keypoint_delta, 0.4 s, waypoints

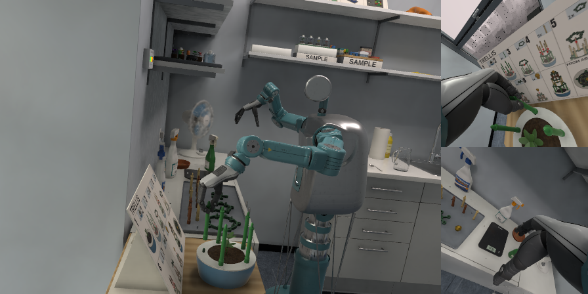R 181 259 1994, 0 100 0, -100 0 9, 96, tips 15 -12 123, 21 106 124, 4 106 125. L 13 401 1028, -2 100 2, 85 1 53, 3, tips 15 -37 125, 21 -57 125, 4 -54 124. Base. Camera 607, 2 20 98, 99 -12 0

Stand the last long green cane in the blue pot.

R500500500 L501510486498500497506500501t499490497i500505498m500506497 B500500500
